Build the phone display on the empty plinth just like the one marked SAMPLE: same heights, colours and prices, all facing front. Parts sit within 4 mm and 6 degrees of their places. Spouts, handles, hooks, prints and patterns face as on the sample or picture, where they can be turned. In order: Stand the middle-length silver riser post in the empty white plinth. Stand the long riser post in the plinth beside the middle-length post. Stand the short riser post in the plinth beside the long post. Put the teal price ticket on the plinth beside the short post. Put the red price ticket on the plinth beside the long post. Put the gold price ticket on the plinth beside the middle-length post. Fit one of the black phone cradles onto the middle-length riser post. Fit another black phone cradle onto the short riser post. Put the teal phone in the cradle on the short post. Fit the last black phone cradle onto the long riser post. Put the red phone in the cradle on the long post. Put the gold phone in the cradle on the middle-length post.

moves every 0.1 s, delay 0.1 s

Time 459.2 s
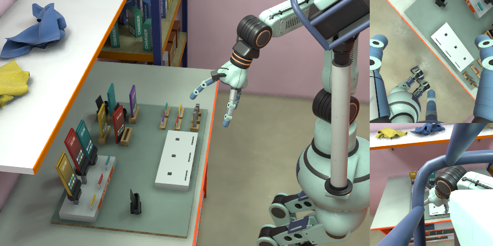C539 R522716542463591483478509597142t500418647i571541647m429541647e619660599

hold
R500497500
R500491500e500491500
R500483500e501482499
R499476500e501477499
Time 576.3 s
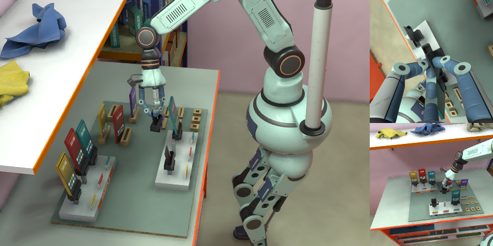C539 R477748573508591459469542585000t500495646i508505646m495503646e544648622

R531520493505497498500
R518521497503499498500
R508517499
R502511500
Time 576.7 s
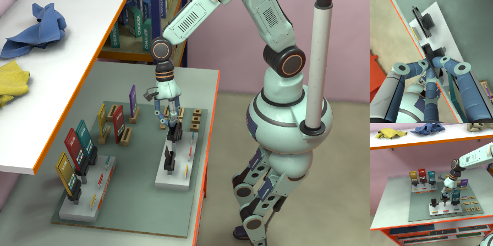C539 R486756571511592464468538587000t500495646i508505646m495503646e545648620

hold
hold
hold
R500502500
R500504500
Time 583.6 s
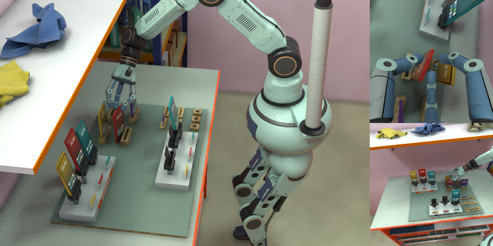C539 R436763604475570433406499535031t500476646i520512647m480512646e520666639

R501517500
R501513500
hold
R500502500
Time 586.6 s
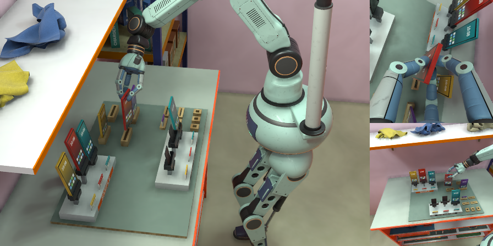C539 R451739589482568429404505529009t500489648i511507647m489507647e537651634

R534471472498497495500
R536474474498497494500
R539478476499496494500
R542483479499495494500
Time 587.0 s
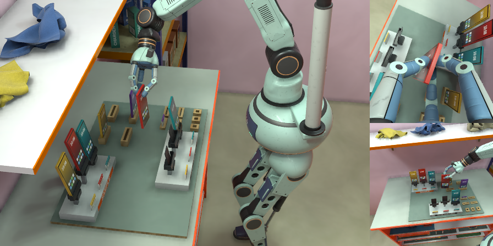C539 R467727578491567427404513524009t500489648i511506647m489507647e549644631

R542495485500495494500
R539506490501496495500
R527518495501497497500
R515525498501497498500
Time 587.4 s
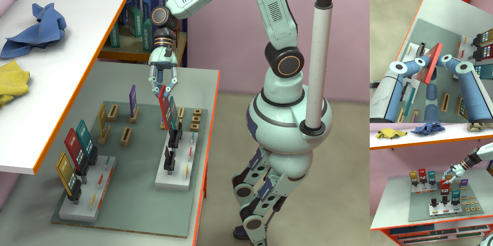C539 R483728573498568427404519519009t500488648i511506647m489507647e557641630

R506524500
R501517501
R500509501
hold
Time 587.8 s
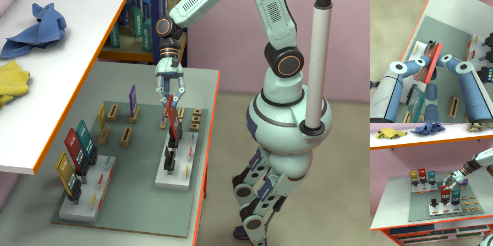C539 R485737573501569427404520518009t500488648i511506647m489507647e554643629

R500500500
hold
R499500500
R496502501500500499500
R493504501
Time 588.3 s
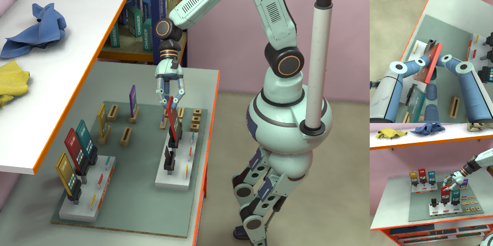C539 R485737573501569427404520518009t500488648i511506647m489507647e553643629

R490504501499499498500
R491504501
R495504501
R500503500
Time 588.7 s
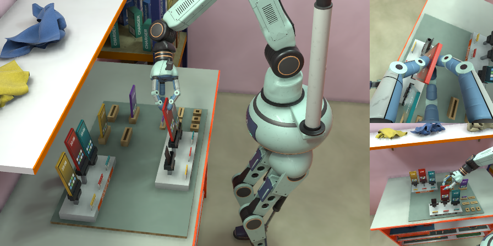C539 R481739573503568427404522516009t500488648i511506647m489507647e548645629

R501503499
R501504499
R501505500
R501504500
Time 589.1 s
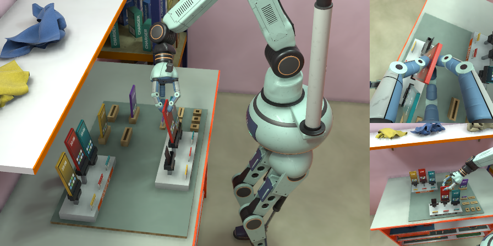C539 R482741573503568427404522516009t500488648i511506647m489507647e547645629

R501502500
hold
hold
hold
R500503500
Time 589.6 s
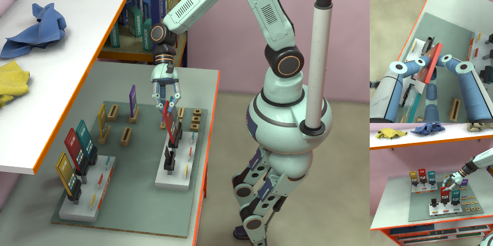C539 R482742573503568427404522516009t500488648i511506647m489507647e547645629

R501505500
R501506500
R501505500
R501503500
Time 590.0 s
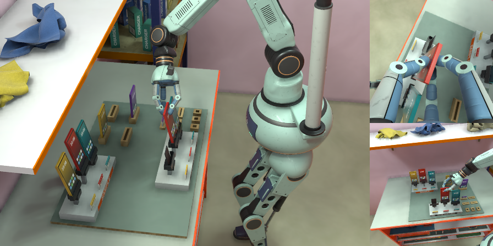C539 R482744573503568427404522516009t500488648i511506647m489507647e546646629

hold
R500500500501500500500
hold
hold
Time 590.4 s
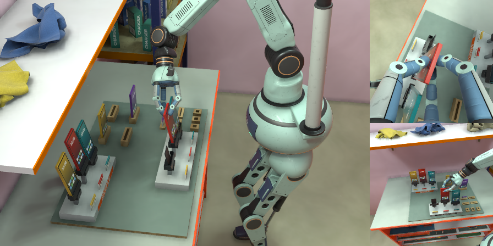C539 R482744573503569427404522517011t500487648i512508648m488508648e546646628

Rt500503499i499500499m500499499
Rt500501500i499500500m500499500
Rt500499500i501500500m499500500
Rt500497500i502500500m498500500
Rt500496499i504501499m496502499
Rt500488498i511505499m489505499
Rt500490498i509505499m491504499
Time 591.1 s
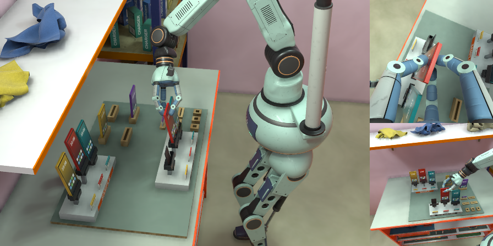C539 R482744573503569427404522517017t500483648i514508647m486509647e546646628

Rt500495499i505503500m495502500
R499498500
R498489501i499500500
R496480501
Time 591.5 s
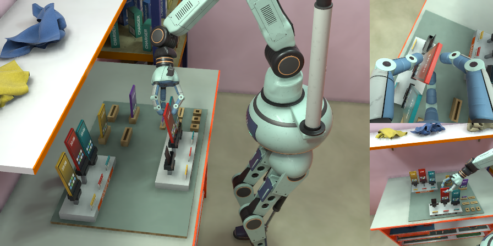C539 R482743573503569427404522517032t500476646i521512647m479512647e547645629

R495475501
R494475501
R494484501501499501500
R492493502501499502500
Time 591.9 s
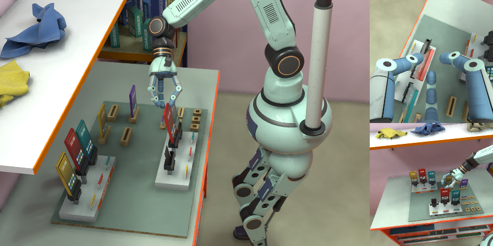C539 R479733574503569428404521516032t500476646i521512647m479512647e550644629

R485503507501499502500
R475510513501500503500
R464515519502500503500
R457516522503500503500
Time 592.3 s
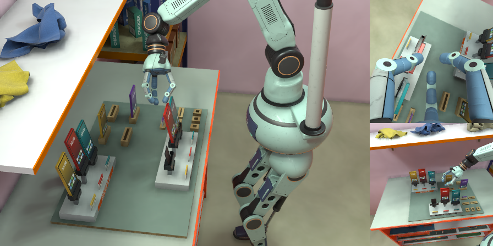C539 R469736579501571429403517516032t500476646i521512647m479512647e543648630

R454518523504500504500
R454518523505500504500
R454517523506500504500
R454517523507500504500
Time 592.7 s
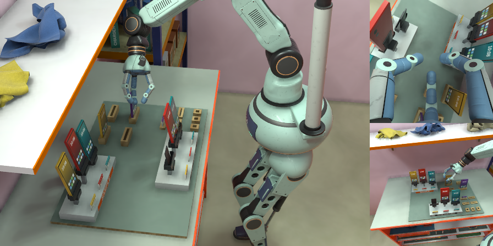C539 R449743589498576434402511516032t500476646i521512647m479512647e528658632

R454518523507500505500
R455519524507500505500
R458519523508500504500
R461519522508499504500
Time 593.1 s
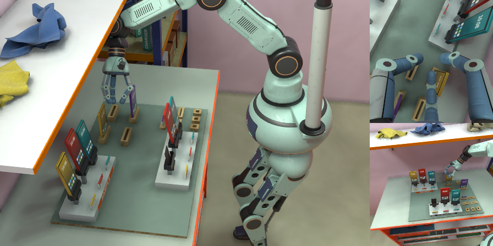C539 R432751598495581442401505516032t500476646i521512647m479512647e515671634

R470517518506499503500
R482513512504499503500
R491507506
R498502502501500501500
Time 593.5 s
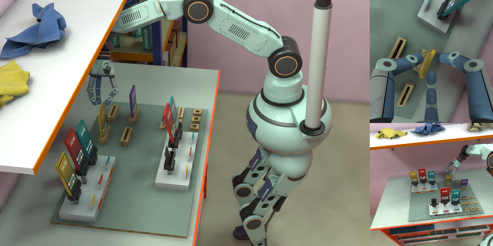C539 R421757605492585448401500514032t500476646i521512647m479512647e509680636

R500500500
hold
R500501499
R500508499
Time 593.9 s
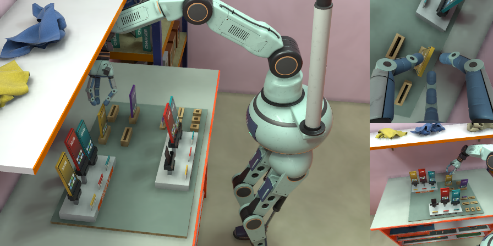C539 R421758605492585449401499515032t500476646i521512647m479512647e509679636

R500516500
R500520500
R500519500
R500517500
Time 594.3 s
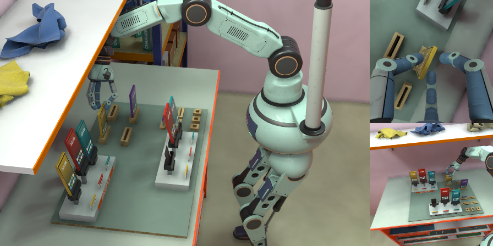C539 R421765605492585449401500515032t500476646i521512647m479512647e507682636

R500512500
R500506500
hold
hold
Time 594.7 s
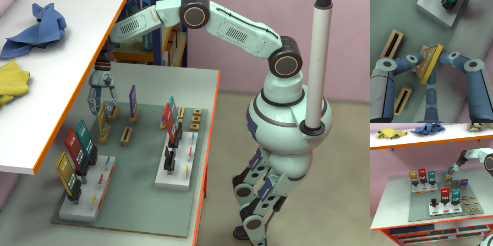C539 R421768605492585449401499515032t500476646i521512647m479512647e506684636

hold
Rt500512501i491494500m509495500
hold
Rt500513500i491495500m509495500
hold
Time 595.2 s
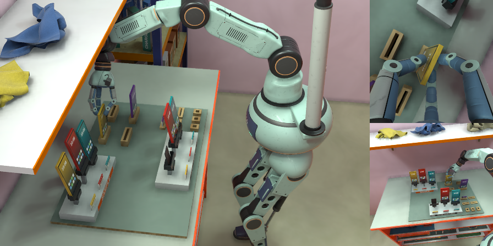C539 R421768605492585449401499515015t500486648i514508647m486508647e506683636

Rt500510498i493496499m506496499
Rt500513495i491493496m508493497
Rt500516493i490491495m510491495
Rt500517490i489488492m511488493
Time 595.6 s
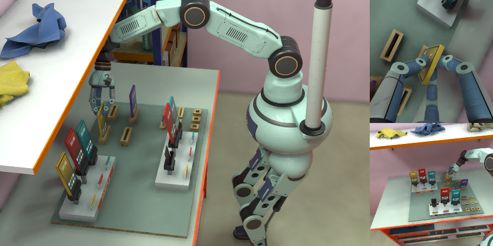C539 R421768605492585449401499515010t500490648i511509648m488509648e507683636

Rt500518488i490486491m511486491
Rt500519486i491485491m511485491
hold
hold
R500491500
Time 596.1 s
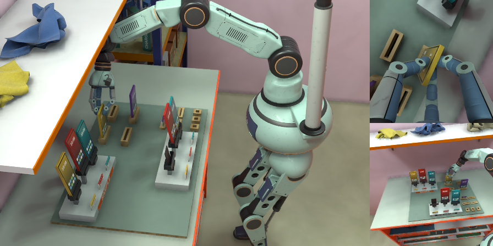C539 R421768605492585449401499515009t500489647i511507647m489508647e506684636

R500483500
R500479500
R501479499
R505484495
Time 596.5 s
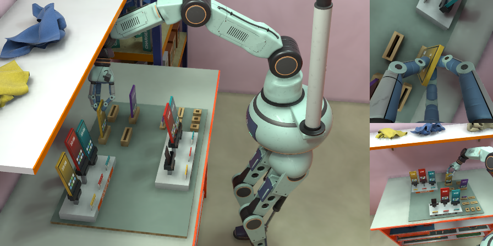C539 R421762605492585449401499515009t500489647i511507647m489508647e508680635

R511489490499501501500
R519487481498502502500
R525483472497502503500
R529480466496502503500
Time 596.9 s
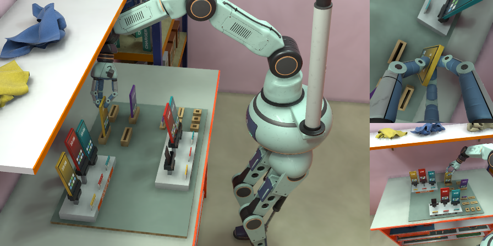C539 R426756599489584447401498517009t500489647i511507647m489508647e516670632

R530478464496502502500
R531477464496502501500
R531478464496501501500
R531478463497501500500
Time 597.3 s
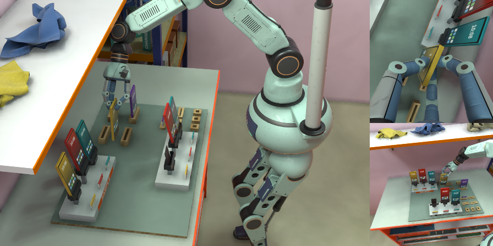C539 R441745581484580442402495520009t500489647i511507647m489508647e529657627

R531478464497500499500
R532478465497500498500
R534479466498500497500
R535480467499499496500
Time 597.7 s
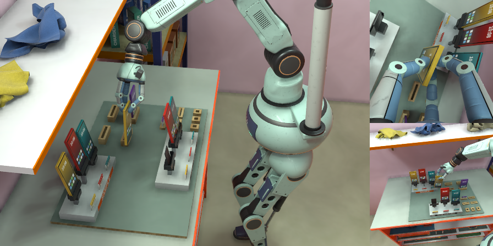C539 R455736566485578439402498521009t500489647i511507647m489508647e540650623

R537481468500498495500
R540483471502498493500
R542488475504497491500
R538499481505496490500
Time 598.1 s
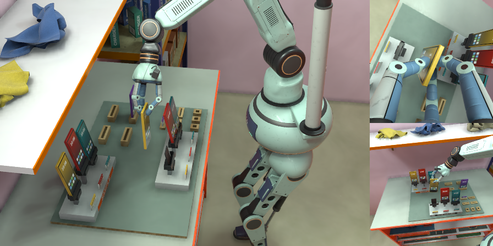C539 R473729553494581442402507518009t500489647i511507647m489508647e550645621

R531511487506496490500
R519521493504496492500
R509526497502498495500
R503524499501499497500
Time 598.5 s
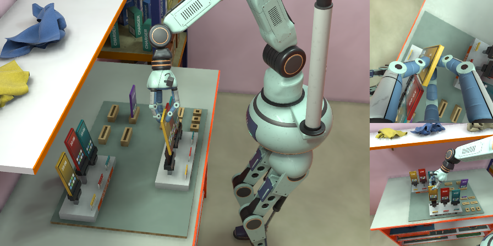C539 R482735549506584446402516515009t500489647i511507647m489508647e548646618

R500516500
R499508501
hold
R500500500
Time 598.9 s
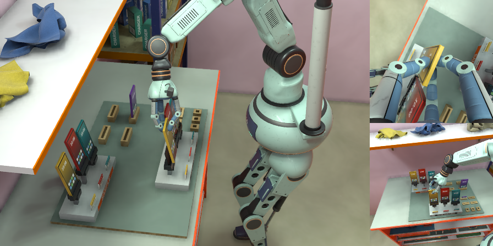C539 R482741549508585447403518514009t500489647i511507647m489508647e546648617

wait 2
R497501500501500501500
R493503501501501501500
R492505501501501501500
R492505501501501501500
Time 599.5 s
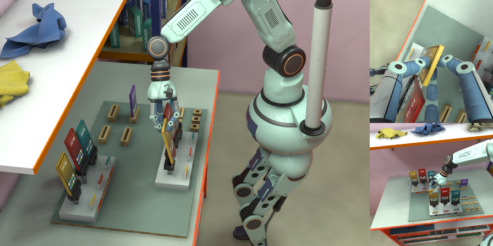C539 R480742550506585448403517515009t500489647i511507647m489508647e545648616

R496503500501501501500
R499502500
R501503500
R501504500
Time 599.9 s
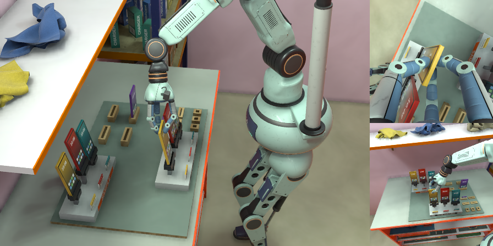C539 R479744550505586449403515516009t500489647i511507647m489508647e544649616

R501505500
R501504500
R501503500
R500501500
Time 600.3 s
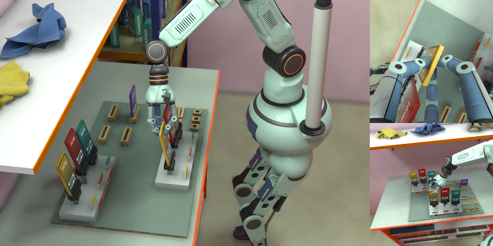C539 R479746550505586449403515516009t500489647i511507647m489508647e544649616

hold
hold
R501502500
R501504500
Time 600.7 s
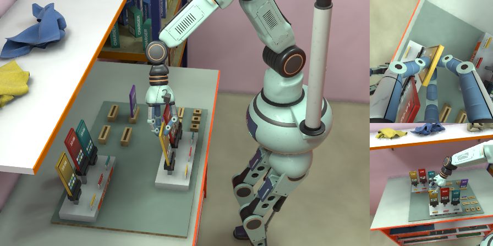C539 R479746550505586449403515516009t500489647i511507647m489508647e543649616

R501505500
R501504500500500501500
R501503500
hold
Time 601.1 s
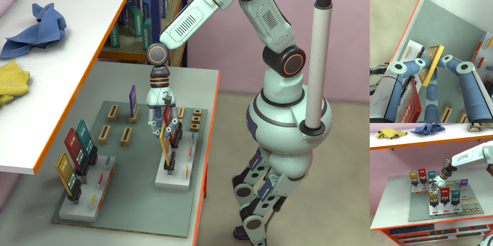C539 R480748550504586449402514516009t500489647i511507647m489508647e543649615

hold
Rt500501500i499499500m500499500
Rt500500501i499500500m501500500
Rt500498500i502501500m498501500
Rt500497499i504501500m496501500
Rt500490499i509504499m491504499
Rt500488499i510504499m490504499
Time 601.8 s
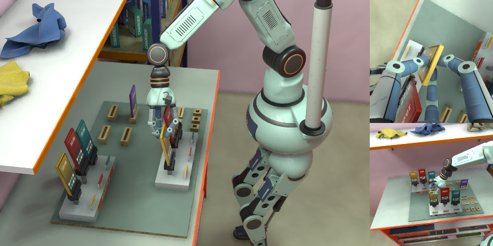C539 R480748550504586449402514516019t500483647i515510647m485510647e543649615

Rt500492499i506502499m494502499
Rt500498500i502501500
R500498500
R498490500
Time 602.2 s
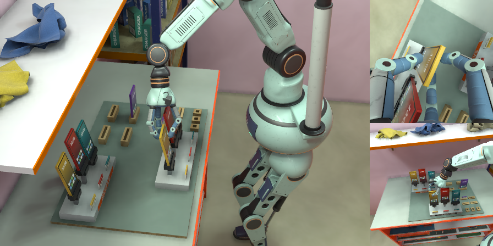C539 R480748550504586449402514516032t500476646i521512646m479512646e543649615

R496482500
R496477501i500499500
R496477501
R497479502500500501500
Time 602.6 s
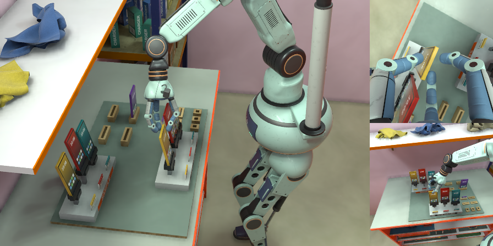C539 R478739550504586449402514516032t500476647i521512647m479512646e546648617

R498480505500499502500
R497473509
R497465513501500501500
R496461515
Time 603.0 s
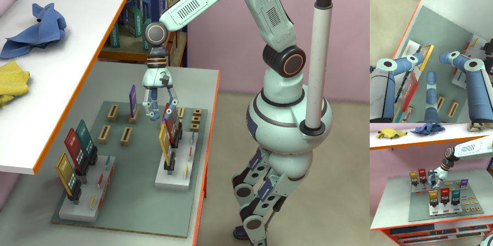C539 R477725554502586449402512516031t500476647i521511646m479512646e550645620

R497463515501500499500
R497470511500500498500
R497480507499501498500
R498490504
